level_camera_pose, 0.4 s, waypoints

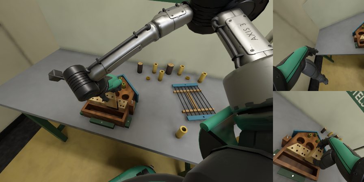R -98 357 299, 1 99 10, 27 -10 96, 39, tips 15 21 124, 23 76 125, 6 76 125, -10 42 56, -22 42 51. L -464 107 89, 0 100 0, 32 0 -95, 96, tips 15 12 123, 21 -106 124, 4 -106 125, -13 -107 122, -28 -104 102. Base. Head -28 43. Camera 504, 3 74 67, 100 -5 0
R475589325501599510527490596039t500500500i500500500m500500500r500500500l500500500 L384527272500600500532500405096t500500500i500500500m500500500r500500500l500500500 B500500500 E500500

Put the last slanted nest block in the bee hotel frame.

R476594326501599510527490596025t502516496i499493499m500492498l501499501
